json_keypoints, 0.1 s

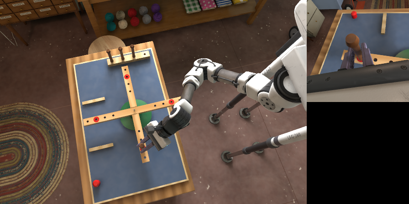R 781 58 134, 76 28 -59, 35 -93 1, 18. Base. Camera 756 177 1062, -7 -31 -95, -97 22 0
{"arm": {"points": [690.3, 23.6, 204.9, 774.5, 75.1, 134.1, 787.8, 40.0, 134.4]}, "base": [0.0, 0.0, 0.000]}

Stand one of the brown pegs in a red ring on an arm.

{"arm": {"points": [690.2, 23.7, 205.0, 770.6, 85.3, 134.2, 791.5, 30.2, 134.5]}}
